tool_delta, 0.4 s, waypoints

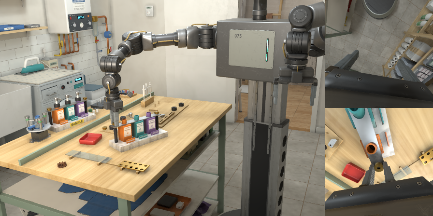R -247 578 1611, 0 100 0, 56 0 -83, 24. L 453 373 1207, 0 100 0, 97 0 -24, 110. Base. Camera 709, -1 30 95, 100 3 0

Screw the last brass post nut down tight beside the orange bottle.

R500501501500500558515 L500500500
